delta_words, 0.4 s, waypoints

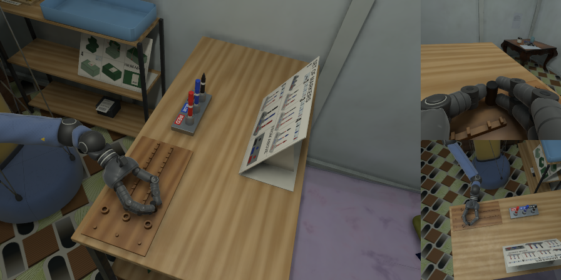R -104 845 463, 74 32 -58, -62 0 -79, 11, tips 0 -17 175, 15 16 178, -15 18 178. Base. Camera 886, 6 76 65, 100 -8 0

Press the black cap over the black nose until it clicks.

R right 2 up 45 away 9 ccw 1 close 11t500519492i500481493m500483494 B500500500
